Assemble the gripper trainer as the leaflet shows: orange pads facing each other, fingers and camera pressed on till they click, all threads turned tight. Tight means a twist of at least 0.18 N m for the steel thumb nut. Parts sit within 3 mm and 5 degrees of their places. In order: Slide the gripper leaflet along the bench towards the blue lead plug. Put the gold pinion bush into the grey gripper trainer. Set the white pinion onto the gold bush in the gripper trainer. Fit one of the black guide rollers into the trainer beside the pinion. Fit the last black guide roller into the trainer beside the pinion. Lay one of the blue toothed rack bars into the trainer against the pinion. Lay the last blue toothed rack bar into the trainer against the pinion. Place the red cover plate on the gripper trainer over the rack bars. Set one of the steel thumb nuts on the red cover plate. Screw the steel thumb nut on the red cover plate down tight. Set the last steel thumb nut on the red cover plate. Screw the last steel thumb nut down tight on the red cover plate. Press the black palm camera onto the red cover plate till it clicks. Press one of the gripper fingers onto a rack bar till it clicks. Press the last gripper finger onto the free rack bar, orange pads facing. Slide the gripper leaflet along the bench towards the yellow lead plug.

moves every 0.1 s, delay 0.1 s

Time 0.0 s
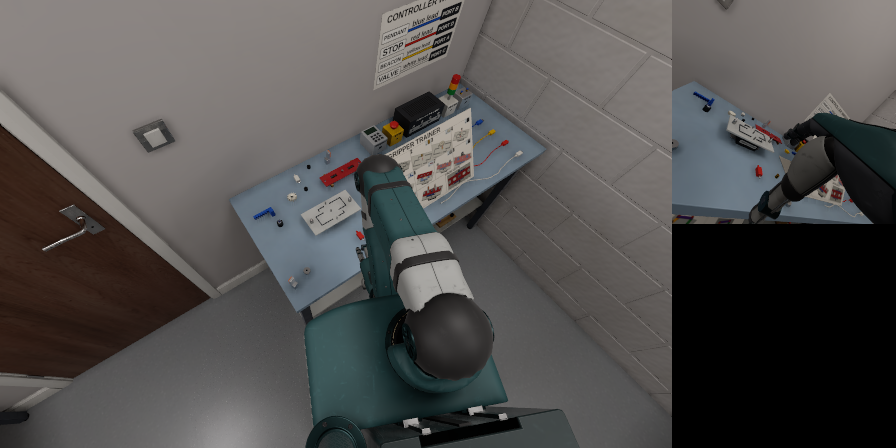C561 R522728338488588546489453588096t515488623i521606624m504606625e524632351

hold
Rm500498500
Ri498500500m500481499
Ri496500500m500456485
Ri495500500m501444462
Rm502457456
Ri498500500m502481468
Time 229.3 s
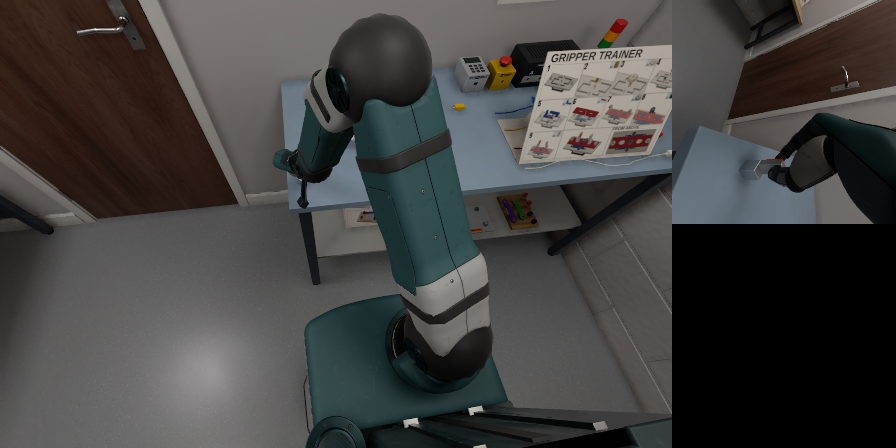C561 R475672390521586547412495547002t516534624i516556625m506545563e511549319

R501504498513490494500
R500503498509494496500
R500502499503498499500
R500501500
R500501500
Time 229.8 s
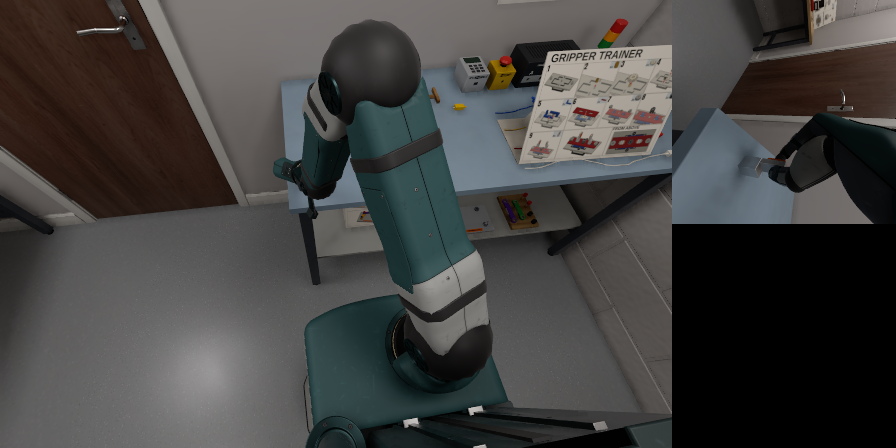C561 R475673390520575563406496535000t515535624i516555625m506545563e509551320

Rt502506498i501493497
Rt500502499i500498499
Rt500499500i500502500
Rt500497500i500504500
Rt500495500i500505500
Rt500484500i499518500m500498503
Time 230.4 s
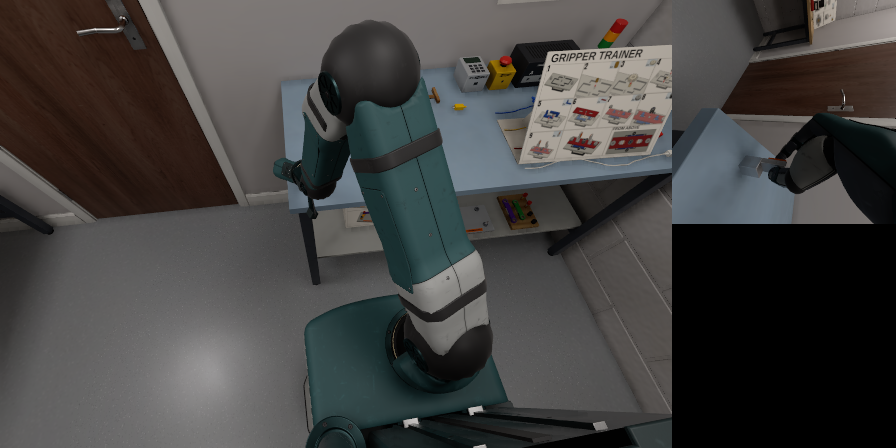C561 R475673390520575563406496535004t515533624i516558625m506545563e509551320

Ri499516500m500498505
Rt500492500i499511500m500499507
Rm500500506
Rm500501506
R500500500498501501500
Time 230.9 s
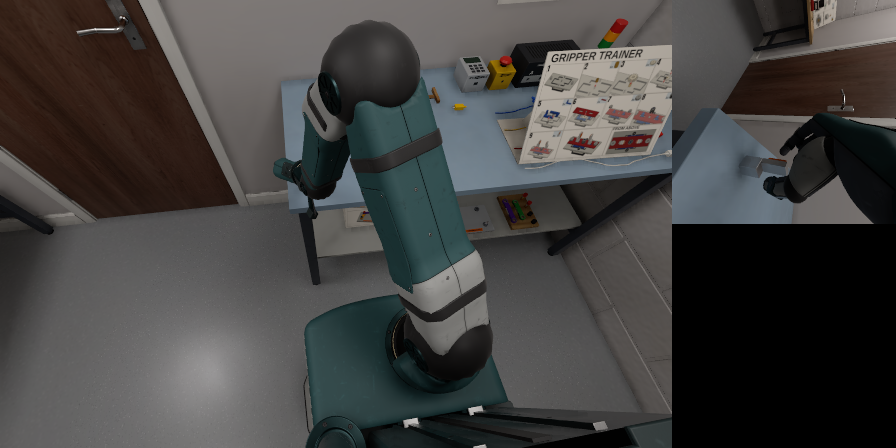C561 R475673390520575563406496535023t515520624i515573625m506543571e509551320

R500498502490508505500
R500497504481515509500m500500501
R501496505478520511500
R501496505480522513500
R501497504482524514500
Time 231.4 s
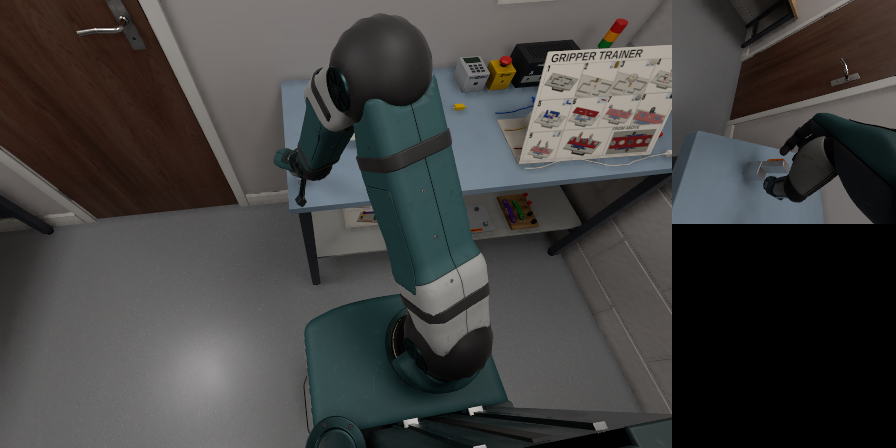C561 R475673390519592535418495557023t515520624i515573625m506544574e511549319

R502498504484524515500
R503499503486525515500
R503499503489525516500
R504499502491526517500
R504499501492526518500
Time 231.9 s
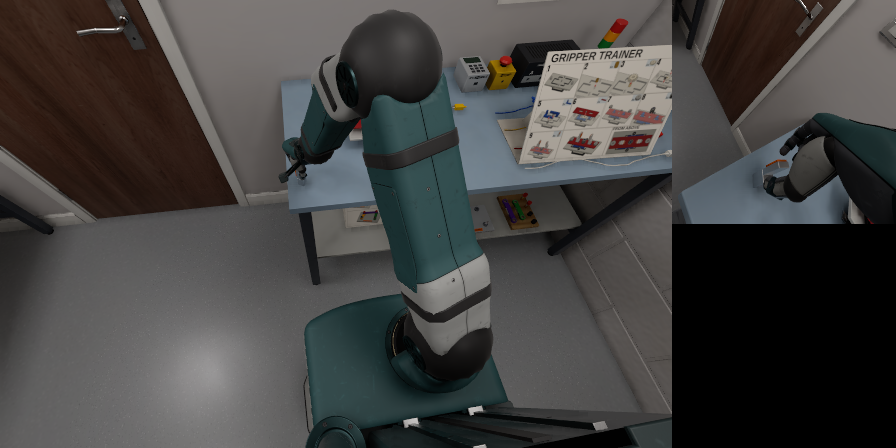C561 R475673391499600504455496589023t515520624i515573625m506543574e514548320

R504499501494525519500
R504500501496525520500
R505501500498524522500
R505501498500523523500
R504502497502521524500
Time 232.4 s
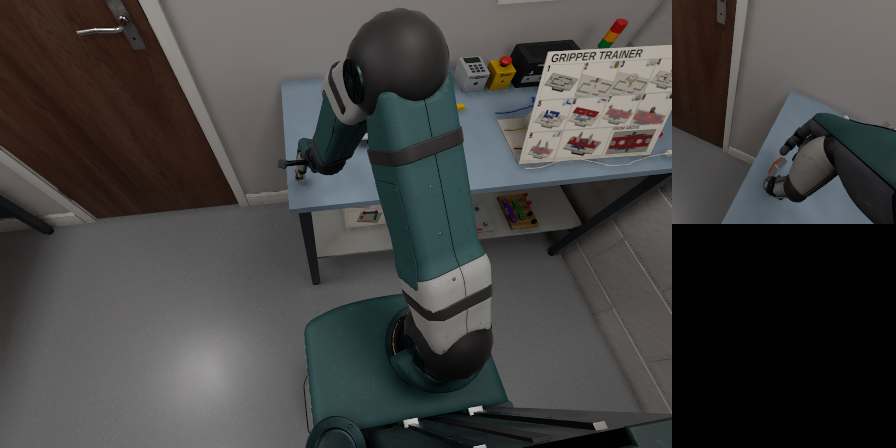C561 R476672391462592505503496600023t515520624i515573625m506543574e515549321

R504503498504519526500
R504503498506517527500
R504503497507514526500
R503502498505508516500
R501501499502503506500
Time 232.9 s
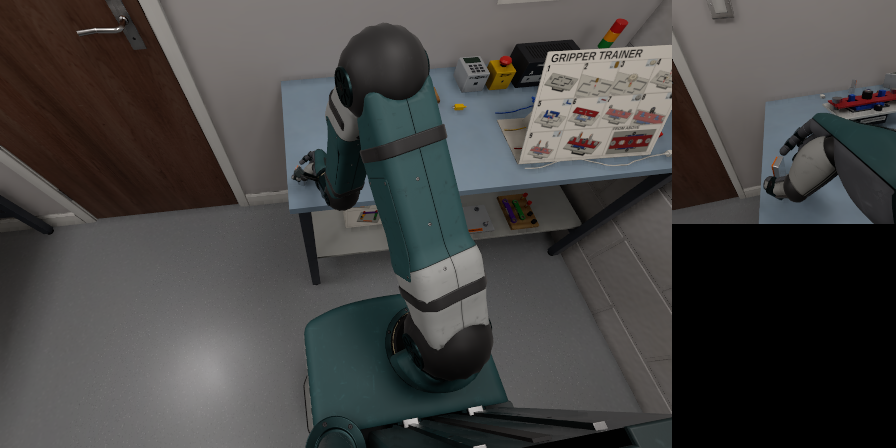C561 R476672390431567529535496594023t515520624i515573625m506543574e513555327

hold
hold
R502501500501500501500t500504500i500496500
R503501500501501502500
Ri500496500
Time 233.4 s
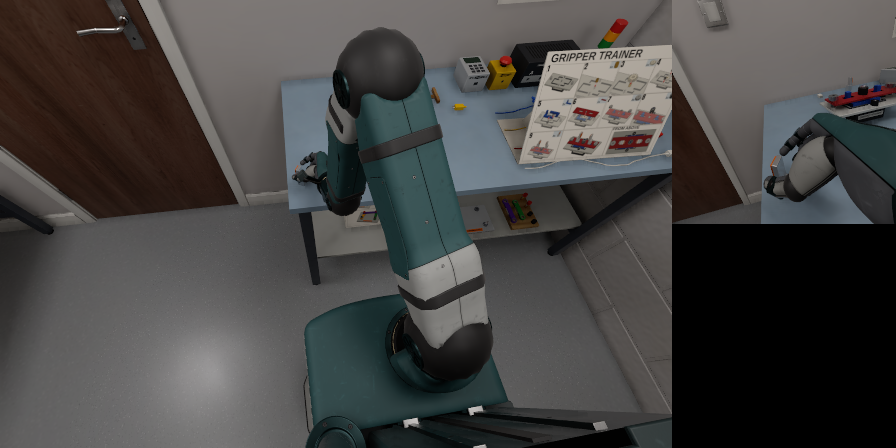C561 R477672390428562532538496592021t515522624i515572625m506543574e513557329

R501500500t500503501i500496500
Ri500496500
Rt500503500i500496500
R500500500t500505500i500496500
Ri500496500
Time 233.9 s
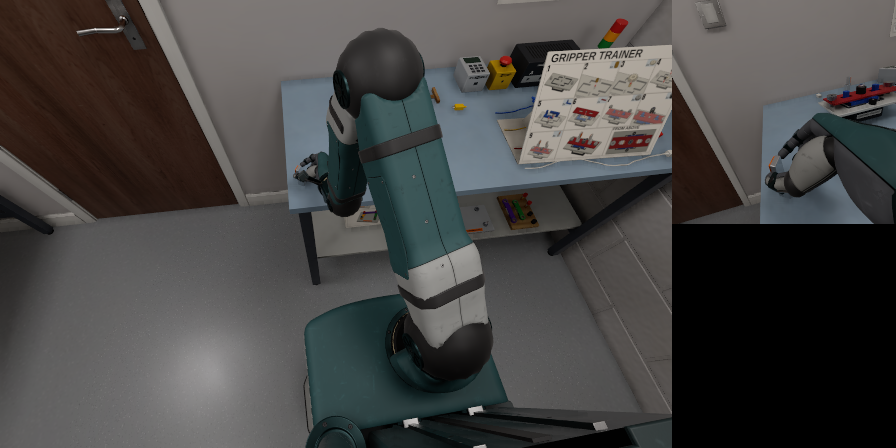C561 R477672390428561533539496592014t516526625i515567625m506543574e513558329

Rt500504500i500496500
Rt499504500i500496500
Rt499504500i500495500
Rt500502499i500498499
Rt501506498i501494498m500500498
Rt501510497i501491497m500500497
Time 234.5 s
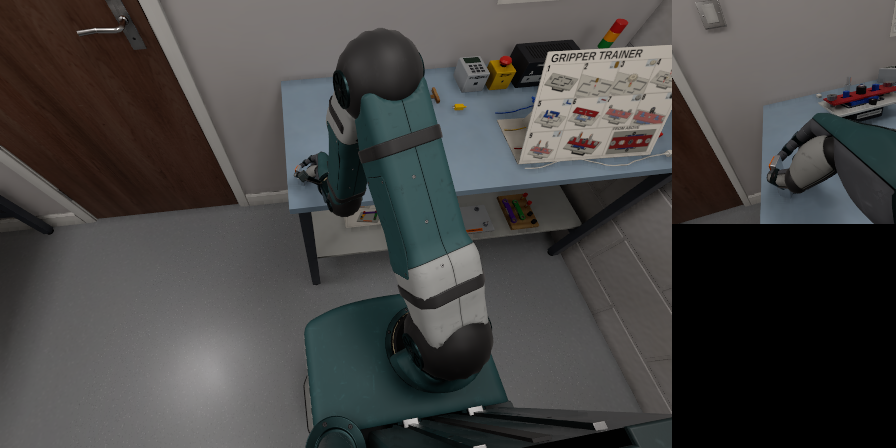C561 R477672390428561533539496592008t515530625i515562626m506543574e513558329

R500500500500499498500
R499500501497496491500t501510497i502490497m500500497
R499501502494492484500m500500497
R499501501494490481500m500500497
R499500501495489482500i501491497m500500497
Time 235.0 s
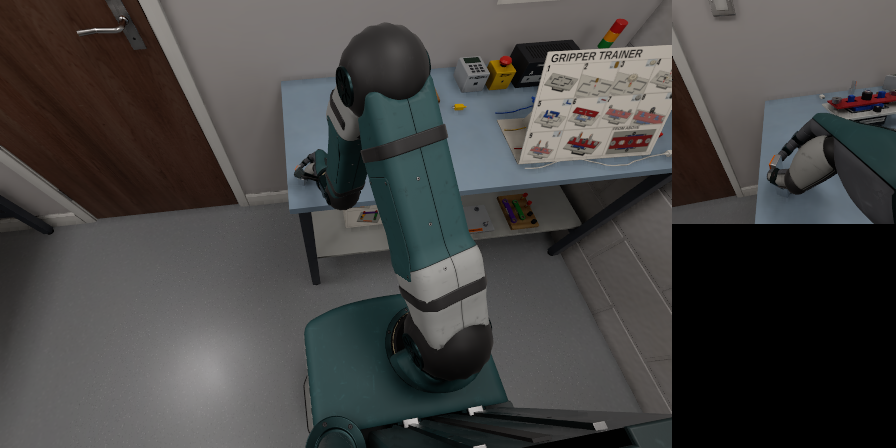C561 R477673391435571526533496594006t517531624i516561625m506544570e514554327

R498500502496489484500
R498501502497490485500m500500497
R498501501497489486500
R498500501498489487500t499510498m500500497
R499500501499489489500
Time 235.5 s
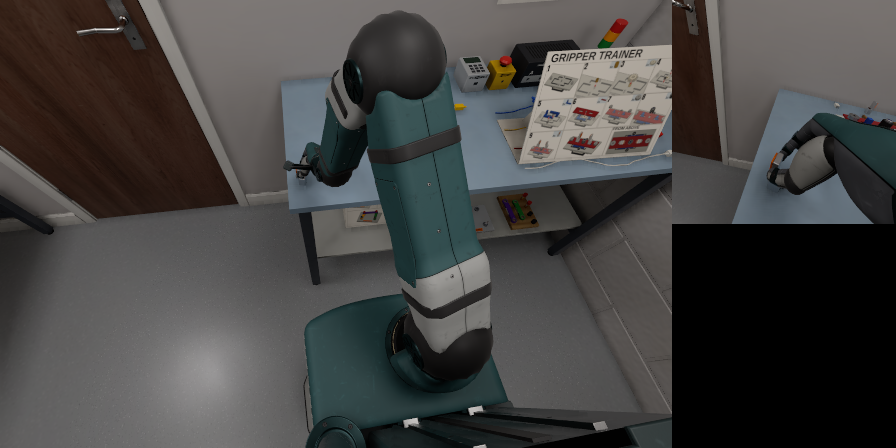C561 R477673390456589509511496599006t517531624i516561625m507544566e516550322

R499501501500489489500
R499502501501489490500m500501498
R498502501501489490500
R498502501501489490500
R498501500501489491500
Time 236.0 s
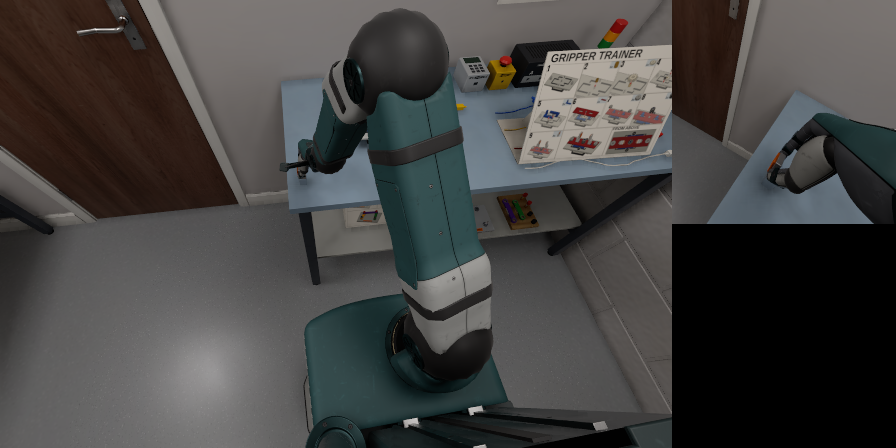C561 R477674391474597502490496599007t516531624i516561625m507545563e515549321

R498501500502489491500
R498502500502489492500
R498502500502489492500
R499502499503489492500
R499502499503489492500
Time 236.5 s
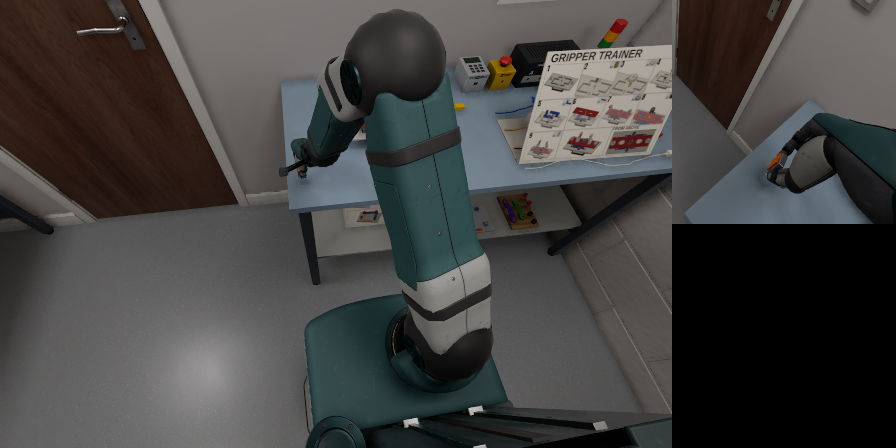C561 R477674391490600501468496595007t516532624i516561625m507545562e515549321

R499502499504489492500
R499503500504488492500
R499503499504489493500
R498503499505489493500
R498502499505488493500
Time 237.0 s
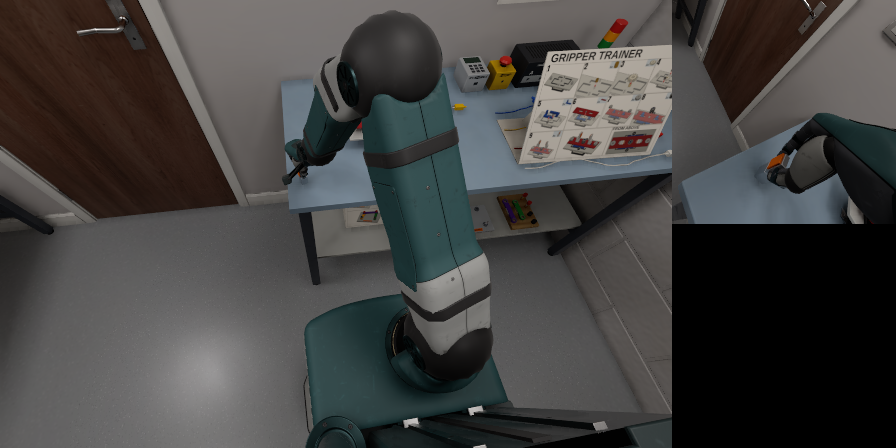C561 R477674391505600507448496585007t515532624i516561625m507545562e514549320

R499502499505489493500
R499502499505490494500
R499502499504493496500
hold
hold
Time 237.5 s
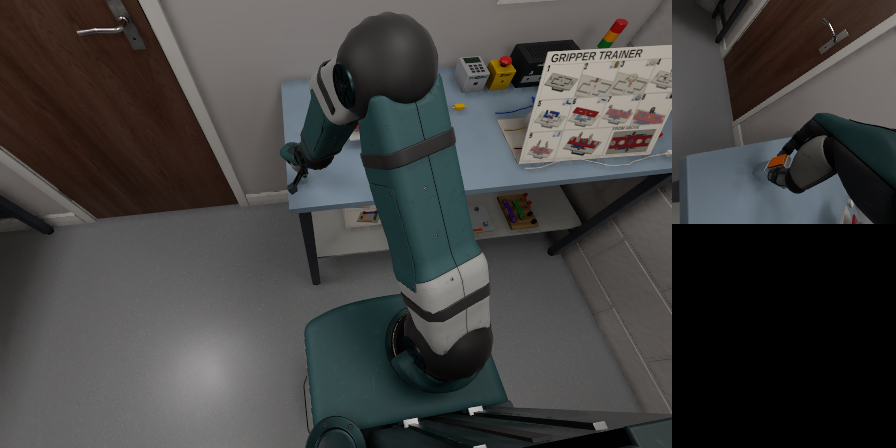C561 R477674391514597518432496574006t515532624i516562625m507545562e513549320

R500496500t502511497i502488497
R502489501t502514495i502486495
R510476505499504501500i502485495
R519465511499507502500t501515495i502484495
R526464516499508501500
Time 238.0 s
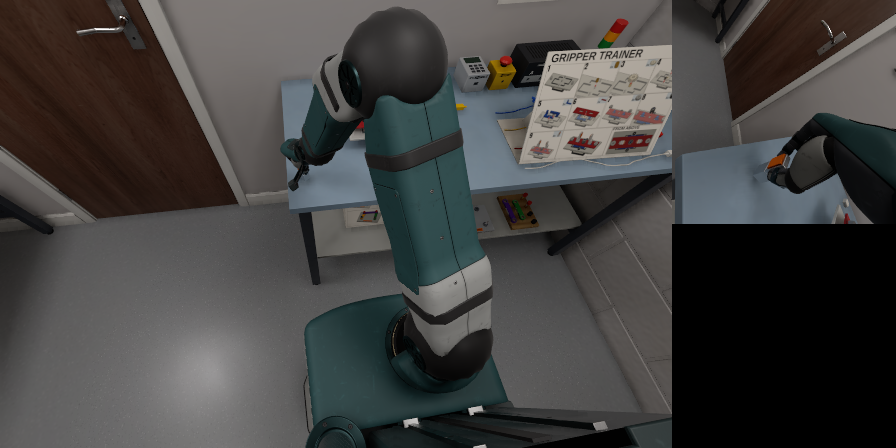C561 R479669391514597518434496575006t515532624i515561625m507545562e515546317

R531469521499509501500
R535474525499510501500
R538478526499511501500
R540482527499511501500
R540485528500511501500
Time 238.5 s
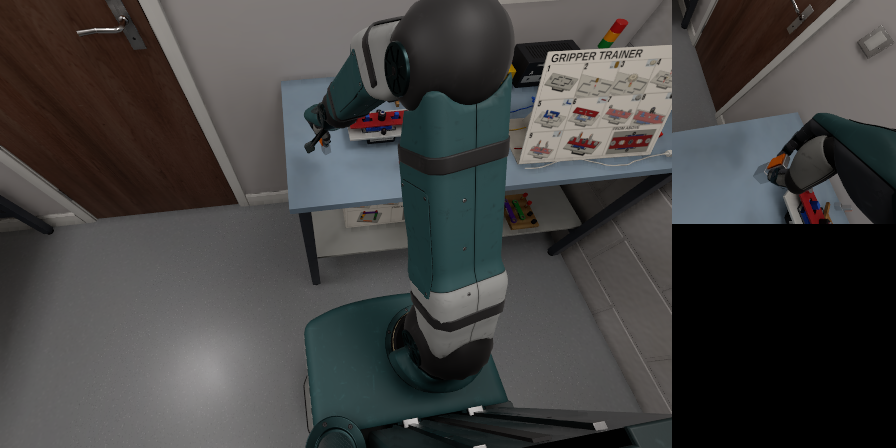C561 R495653402514598513449496586006t515532624i515561625m507545562e525540312

R541488529500511501500
R542490529500510501500
R542492529500510501500
R542494529500510501500
R543497529500509501500
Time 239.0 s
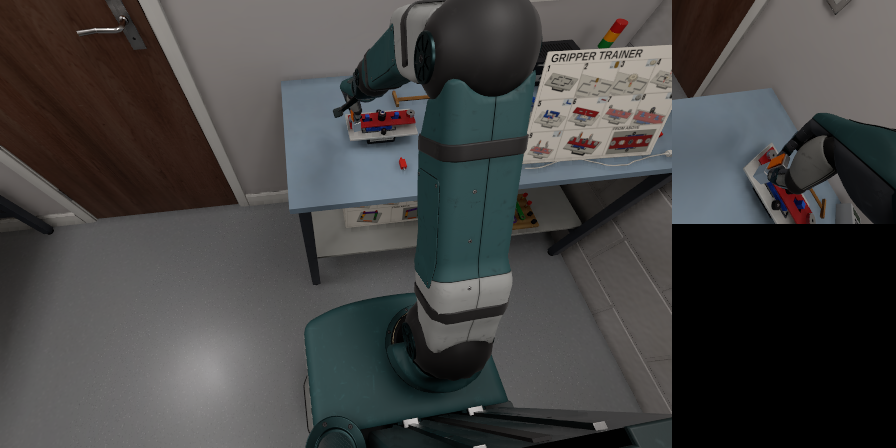C561 R517647417514599509467496594006t515532624i515561625m507545562e532542317

R543500529500509500500
R542503529500509501500
R541506528500508501500
R536508523500507501500
R528509518501505501500
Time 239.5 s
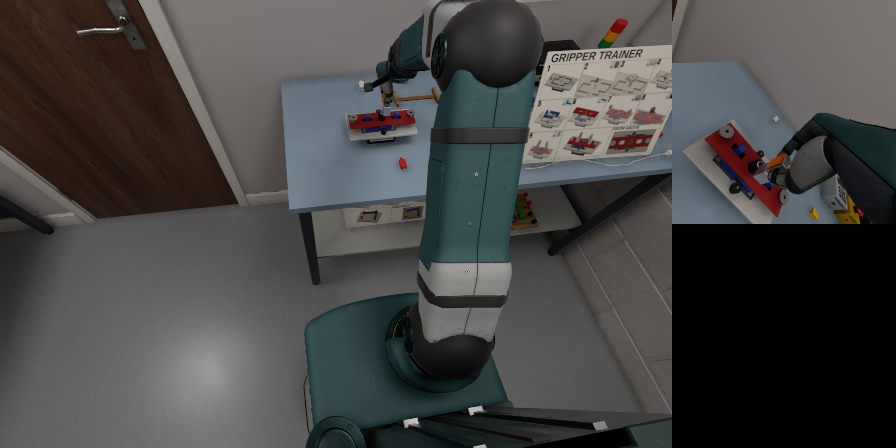C561 R539647433514599506484497599006t515532624i515561625m507545562e539550327

R516506510501503500500
hold
hold
hold
R500502500502498498500
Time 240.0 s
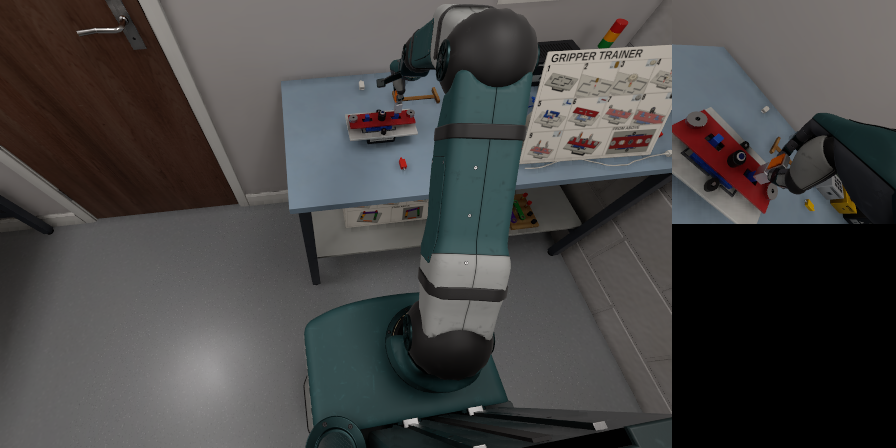C561 R547650438513599505489496599006t515532624i515561625m507545562e542553331

R500504500503496497500
R499504500
R499504500
R500504500
R500505500
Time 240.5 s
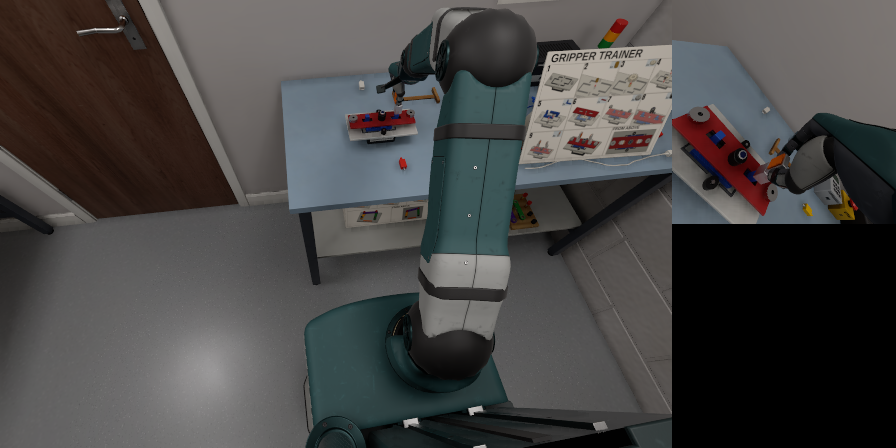C561 R546652438516598508486494599006t515532624i515561625m507545562e542554331

hold
hold
Rt503516495
hold
Rt503519494i503481493m500500501
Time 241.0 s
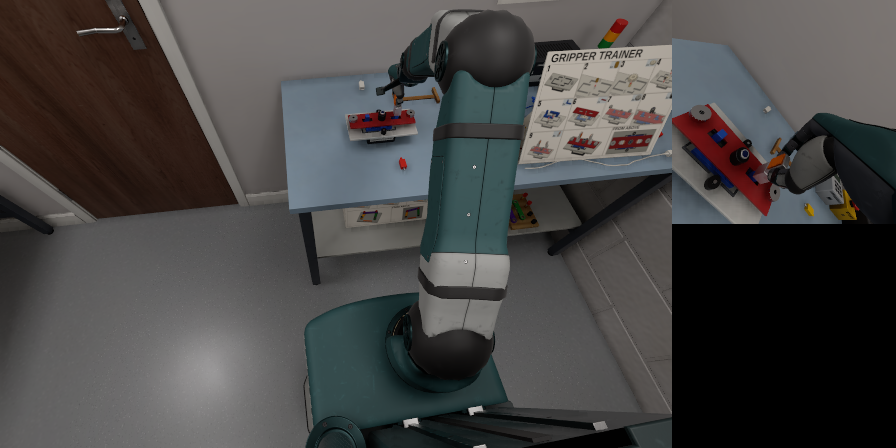C561 R546653438516598508486494599006t515532624i515561625m507545562e542554331

R501502499t504530487i506471486
R501503499t504535483i507466482
R501504500t504535483
R501505500i507466482
R500507500500500500500
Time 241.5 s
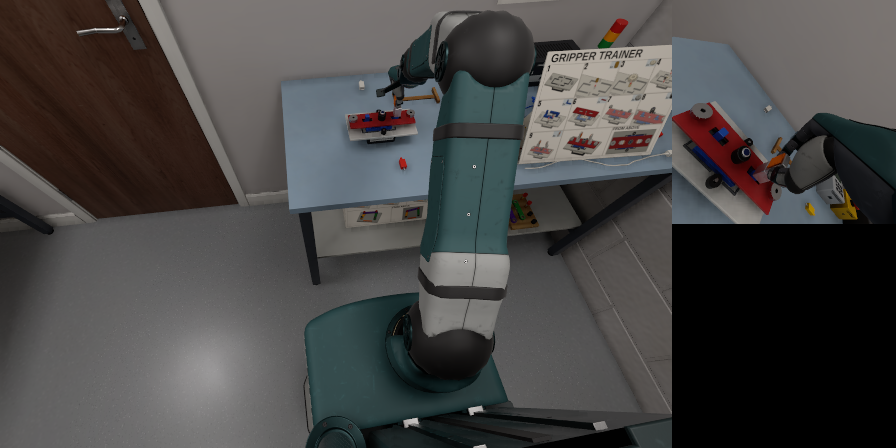C561 R547654438516598508486494599005t516533624i515561625m507545563e542555332

R500508500
R500508500
R500509500
R500509500
hold
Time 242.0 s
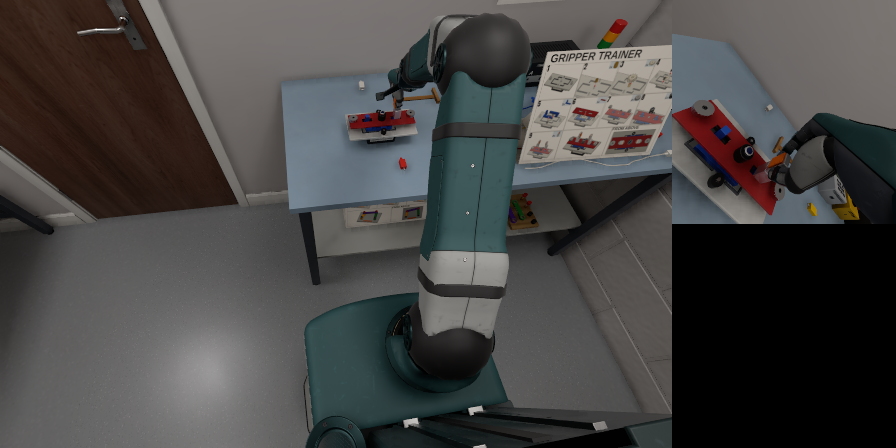C561 R547656438516598509486493599005t516533624i515561625m507545563e542556333

R500504500
R501500500
R501497500
R500495500
R500495500
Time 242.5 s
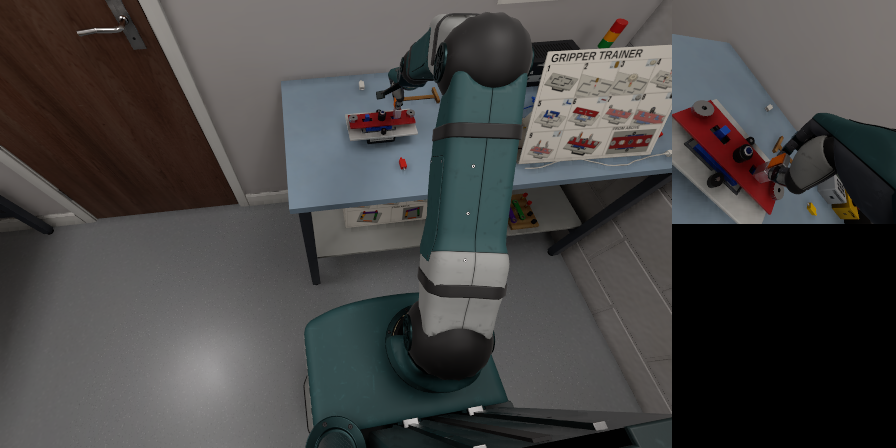C561 R547655438516598508486494599005t516533624i516561625m507545563e542555332

hold
hold
hold
R500501499
R500503499
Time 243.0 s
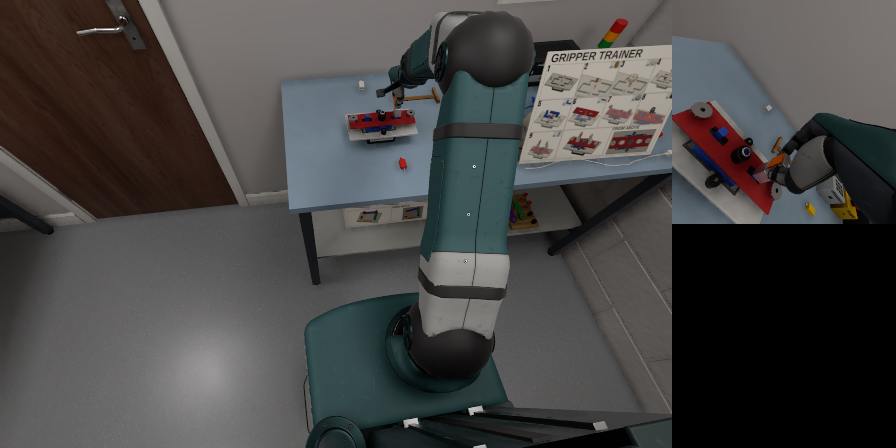C561 R547654438516598508486494599005t516533624i516561625m507545563e542555332

R500506499
R500509500
R500509500
R500511499
R501511500
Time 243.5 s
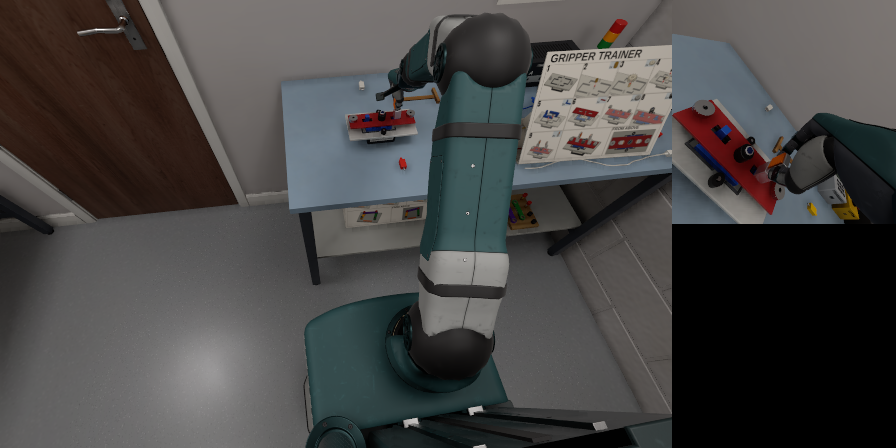C561 R547656438516598509486493599005t516533624i515561625m507545563e542556333

hold
R500504499
R500499499
R500496500
R500493500
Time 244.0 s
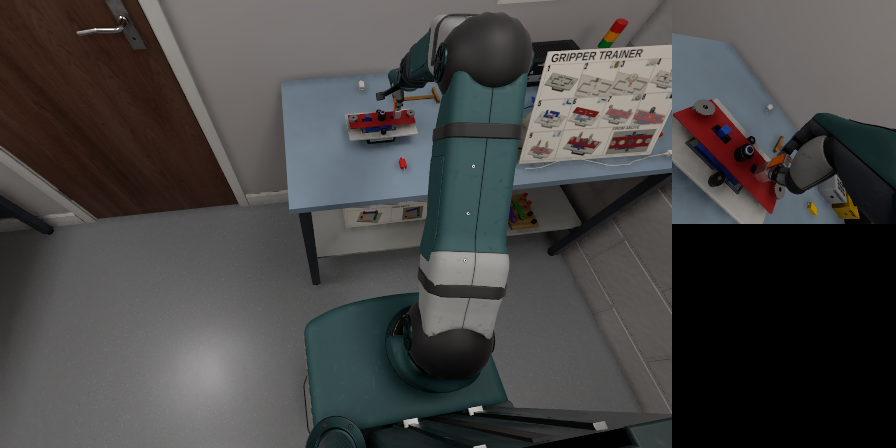C561 R547656437516598508486494599005t516533624i515561625m507545563e542555332

R500494500
hold
hold
R500498499
R499499499
R499500499
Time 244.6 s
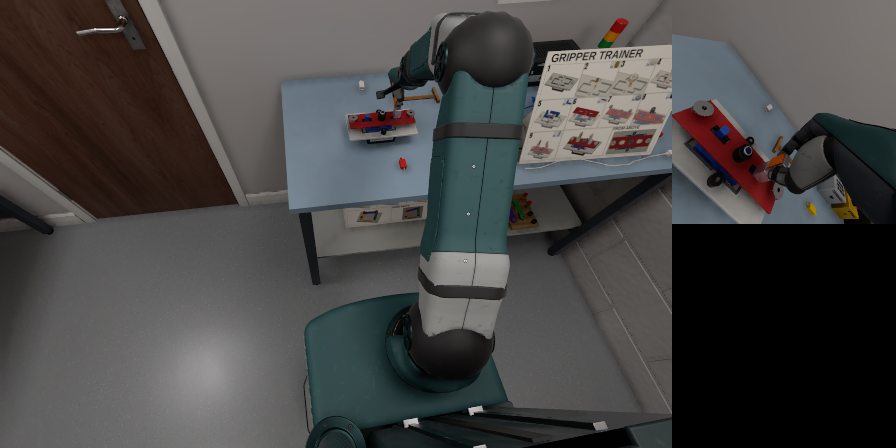C561 R547655437516598508486494599005t516533624i516561625m507545563e542555332

R499500499
hold
hold
Rt503526489i505472487
Rt501509497i502490497
Rt500499500i500501500
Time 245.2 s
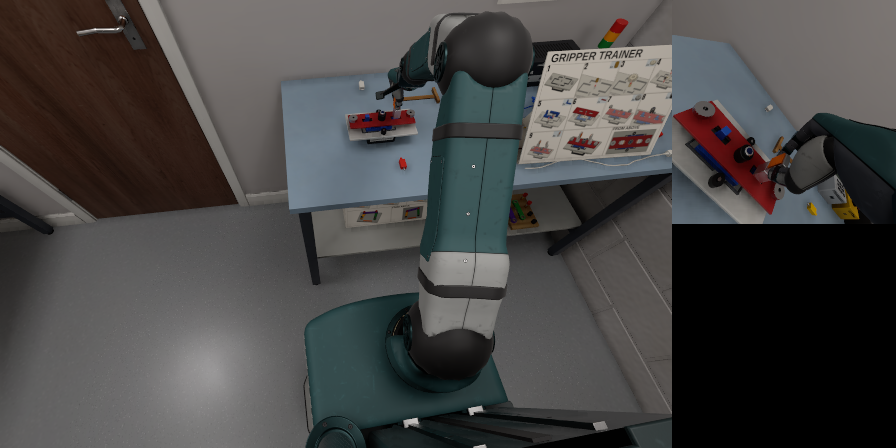C561 R546655437516598509486494599005t516533624i516561625m507545563e542555332

Rt500497500i499503500
Rt500496500i499505500
R500500500t499495500i499505500m500498503
Rm500498505
Rt500498501i500501500m500499507
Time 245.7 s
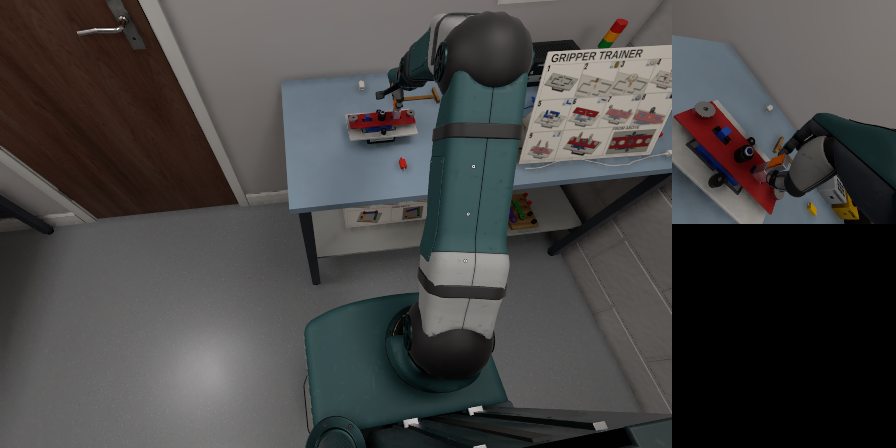C561 R546655437516598508486494599013t515527624i515567626m507544565e542555332

Ri500499500
Rt500501500
Rm500500502
Rm500500502
hold
Rm499500502
Rm499500502
R500499500t500494500i500506500
R500494500t500489500i500510500m500501501
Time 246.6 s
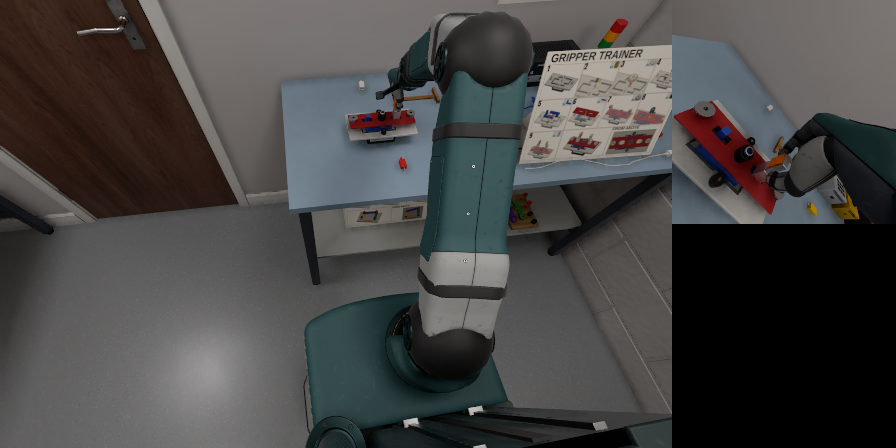C561 R546655437516598508486494599013t515527624i515567626m506543573e542555332

R499485499
R496473496500499500500t500494500
R492464492499498499500
R486462486499497499500
R481466481499496499500
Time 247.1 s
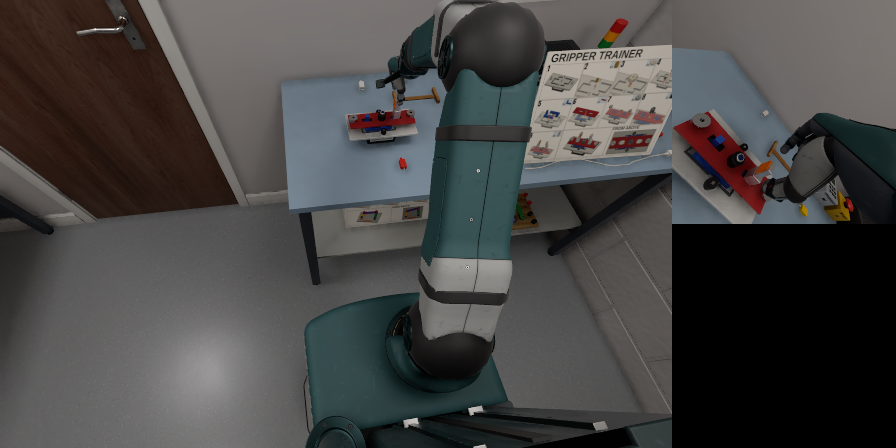C561 R545644436516598509484494599029t515517624i515577626m506544574e541550327

R476472476499495499500
R472479473499494499500
R470487471499493499500
R468493470499493499500
R471499473499494500500
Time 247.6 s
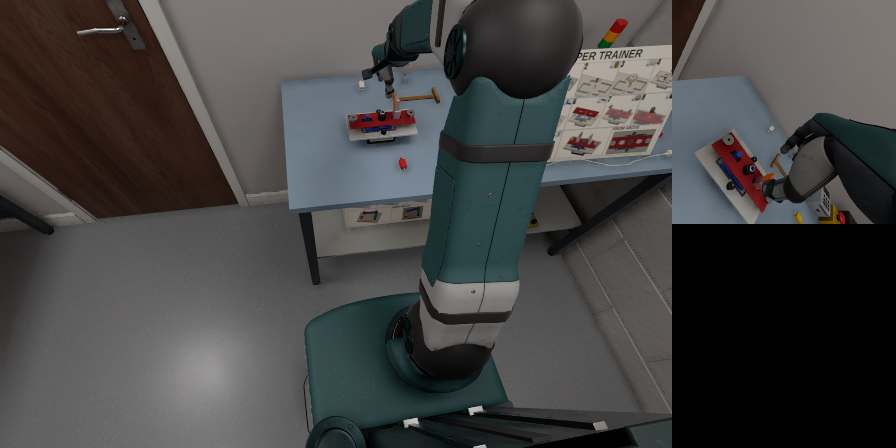C561 R531631423517598510473495596029t515516624i515577626m506544574e537539312

R477504478499495500500
R486504488
R494501497500499500500
hold
R499500500
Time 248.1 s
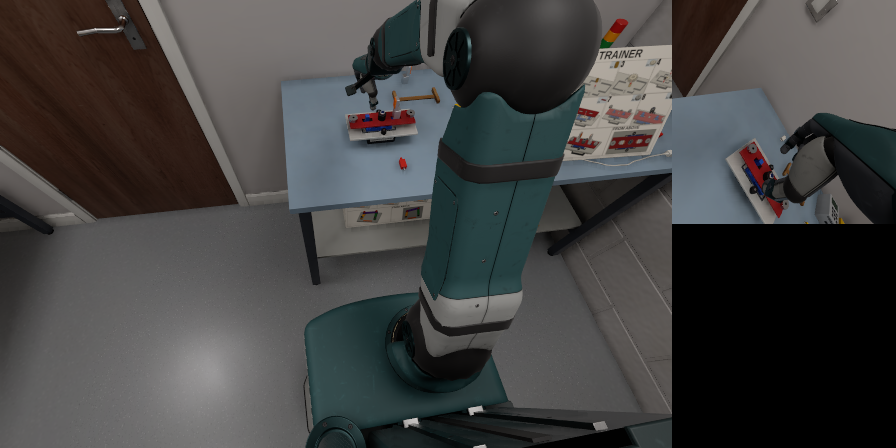C561 R522631413517598510466496594029t515516624i515577626m506544574e534536306

B500500499
B503500493
B509500481
R501501501 B515500466
B520499453
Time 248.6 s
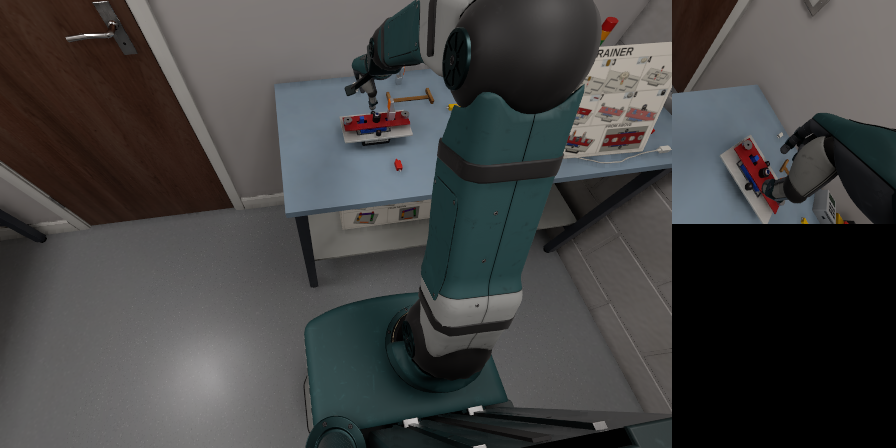C561 R521631414517598510466496594029t515516624i515577626m506544574e534536306

R501500501 B525499443
B529498436
B531498430
R501500500 B532498427
B533498428
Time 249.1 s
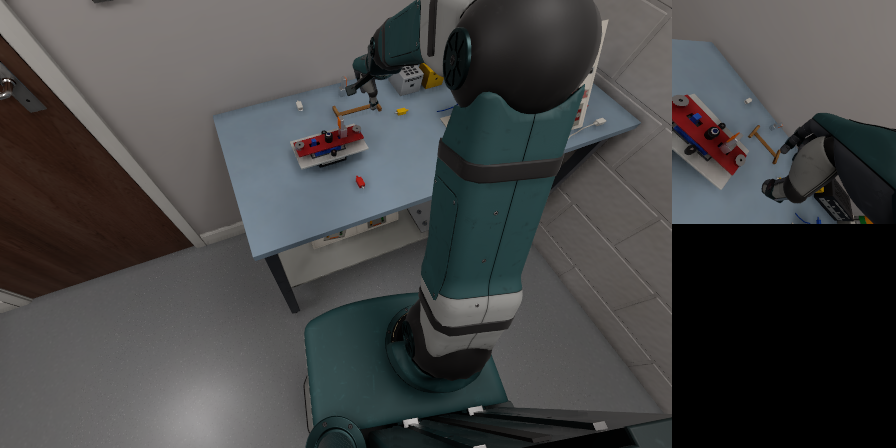C561 R522631413517598510466496594029t515516624i515577626m506544574e533536304

B532498429
B529498434
B526498442
B522499452
R500500500 B517499465
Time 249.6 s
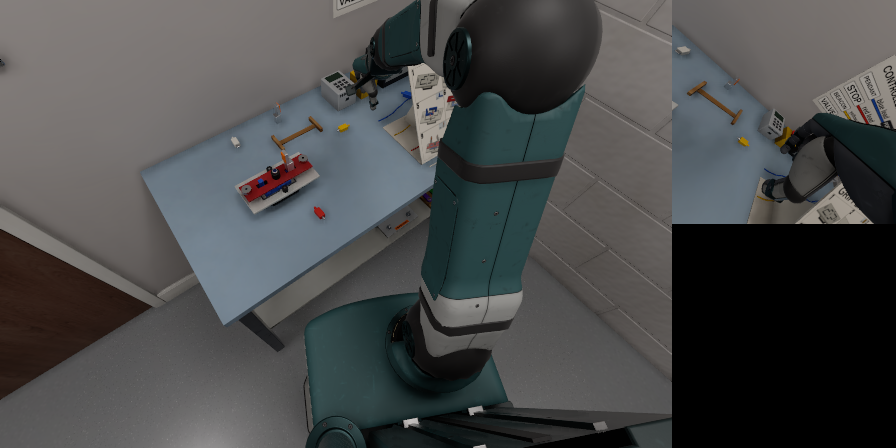C561 R522631413517598510466496594029t515516624i515577626m506544574e534536305

B511499477
R500499499 B505500490
R499499499
hold
hold
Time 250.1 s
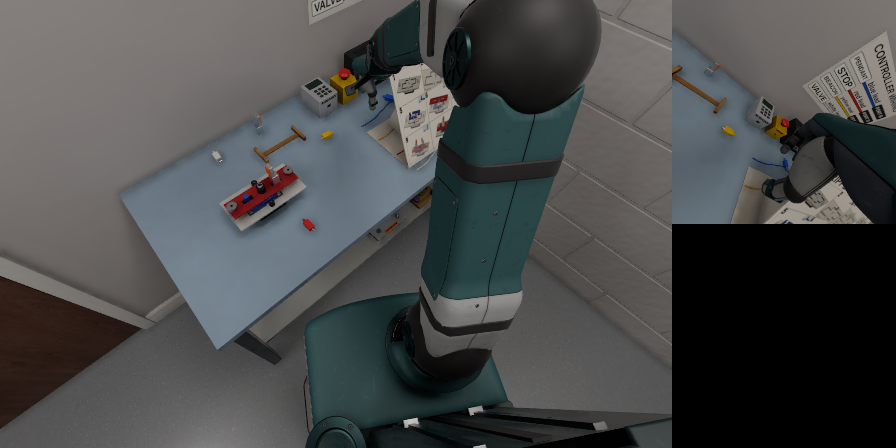C561 R521631414517598510466496594029t515516624i515577626m506544574e534536306

hold
R484496505500497500500
R466493511500494500500
R457496514500492500500
R454501515500492500500
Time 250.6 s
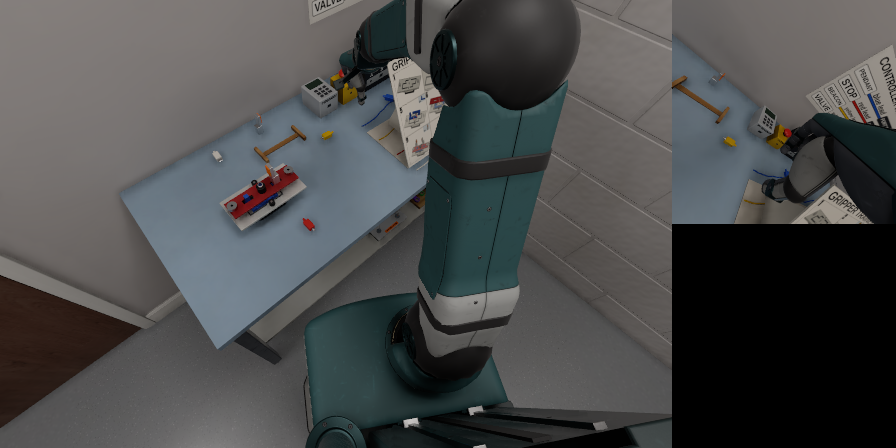C561 R512629417516598511461496592029t515516624i515577626m506544574e532537308

R453504515500492500500
R452508515500492500500
R453511514501493500500
R454513514501494501500
R454515514501494501500
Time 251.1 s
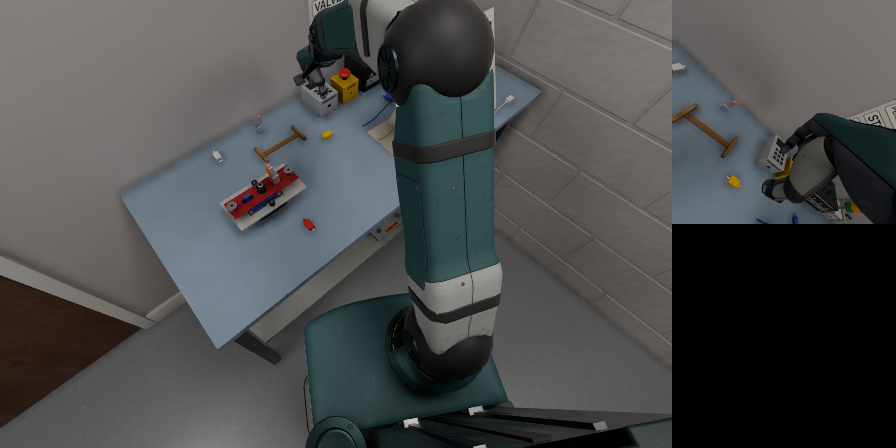C561 R487633426515598513448497585029t515516624i515577626m506544574e523544318

R455518514501494500500
R456520513500494500500
R457521513500495500500
R458523513501495501500
R459525513501495501500
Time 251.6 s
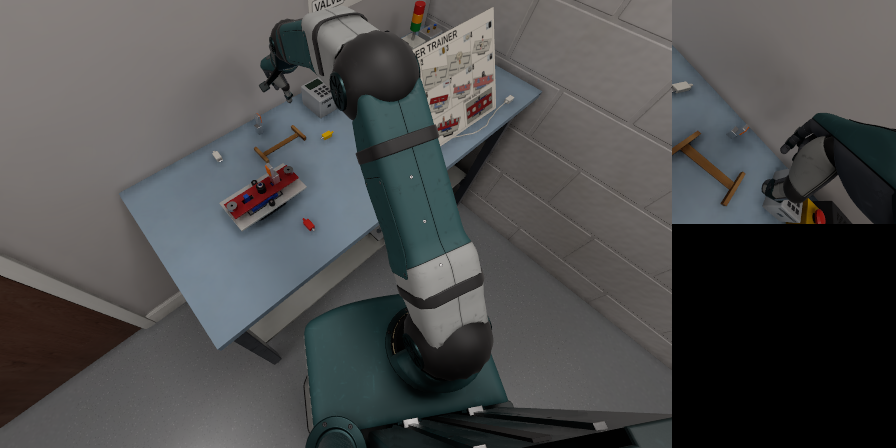C561 R464644434513598514439497579029t515516624i515577626m506544574e512558330

R460527512501495501500
R463529512501496501500
R468527510501497501500
R476522508501497500500
R487512504
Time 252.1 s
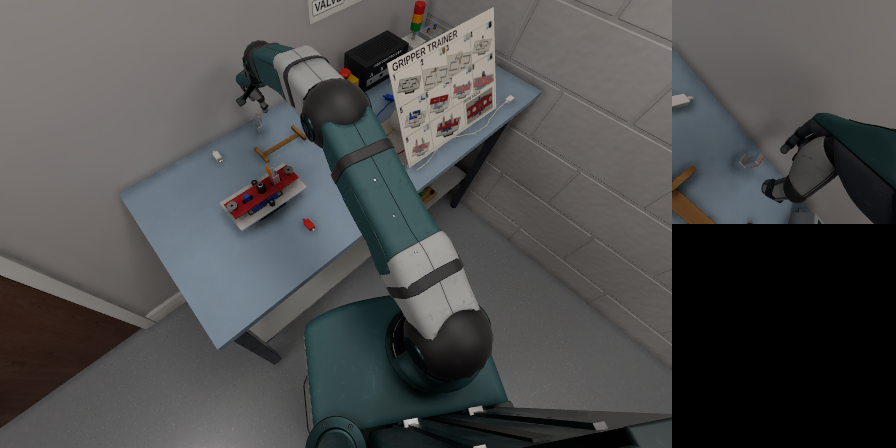C561 R444658440512598515433497574029t515516624i515577626m506544574e501579338

R496504501
hold
hold
R497512502500500500500t500506500i500494500
R495522504
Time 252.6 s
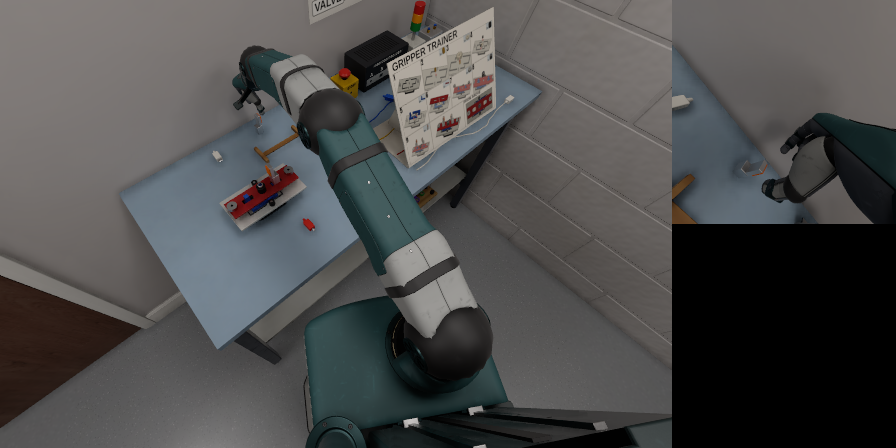C561 R442661441512598516432496573029t515516624i515577626m506544574e499584340

R496524505i500494500
R498519503t500504500i500494500
R500513501t500504500i500494500
R500508501i500494500
Rt500504500i500494500
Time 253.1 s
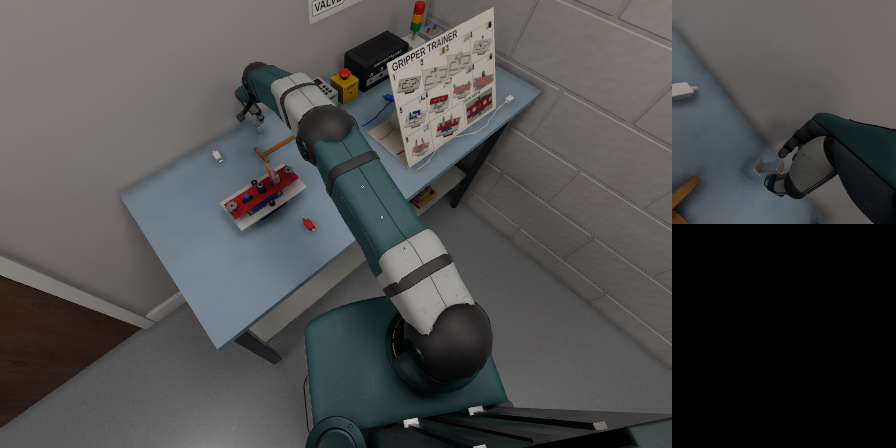C561 R441671443512598516432496573017t515524624i515567626m506544574e498593342

Rt500504500i500494500
Rt500504500i501493500
Rt500504500i501493500
Rt500502500i501493500
Rt500504499i500495498
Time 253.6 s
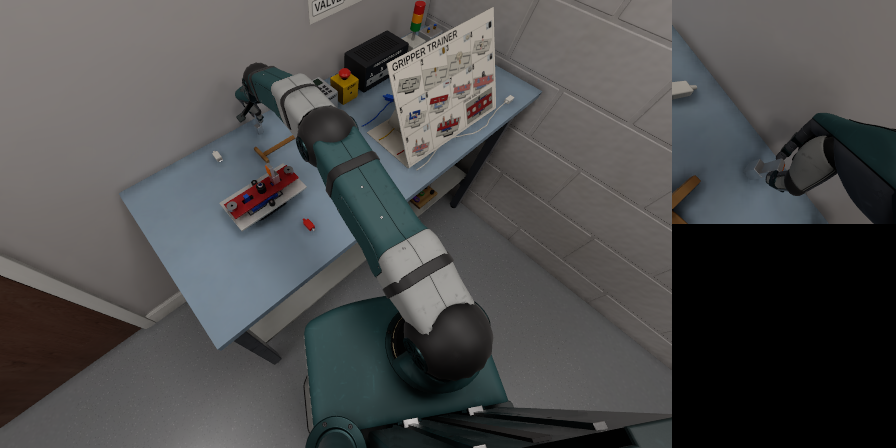C561 R441672443512598516432496573009t515528625i516560627m506544574e498594342

Rt500508498i501492497m500500498
Rt501512497i502490496m500500497
Rm500500497
Rt501513497i502489496m500500497
R500500500500501500500m500500497
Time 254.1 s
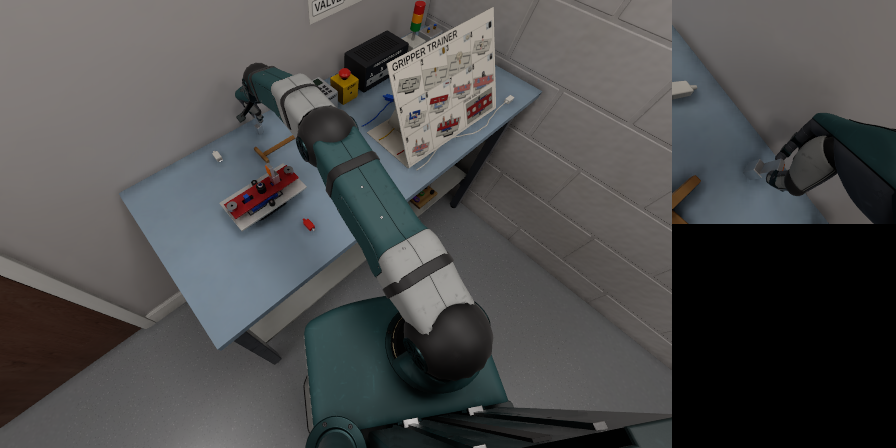C561 R441672443512598516432496573008t515528624i517558626m506544571e498594342

R501501500498504503500t501512497m500500497
R501502501495509505500
R501503501494511507500m500500497
R501503501495511507500
R502503501495510507500
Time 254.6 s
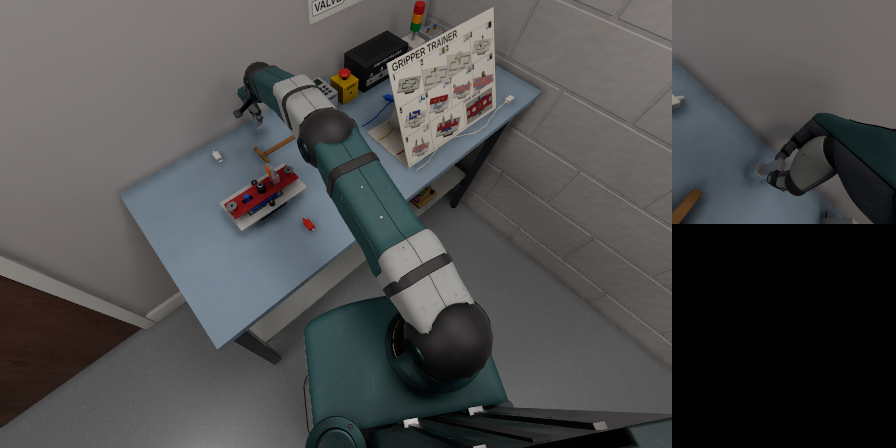C561 R441672443505600509443496582007t514529624i517558626m506544567e498595343

R502503501495511507500t504512497m500500497
R501503501496511507500
R501503501496511507500
R502504500496511508500m500501498
R502504500497510507500
